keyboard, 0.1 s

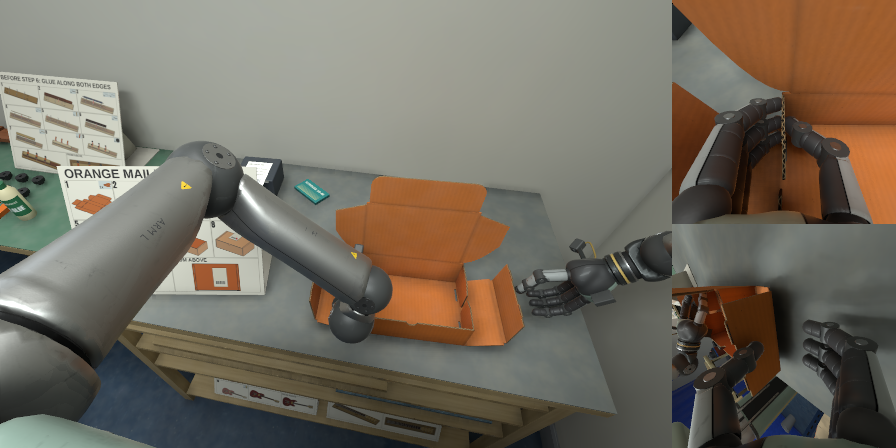R 416 616 368, -68 73 8, 72 68 -10, 46, tips 0 -33 145, 23 30 146, 0 30 146, -23 30 146. L 52 637 454, 11 54 83, 98 6 -17, 0, tips 0 7 144, 23 -10 146, 0 -8 146, -23 -6 147. Base. Camera 684, 0 73 68, 100 0 0

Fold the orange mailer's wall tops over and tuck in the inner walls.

R> a3 f3 w1
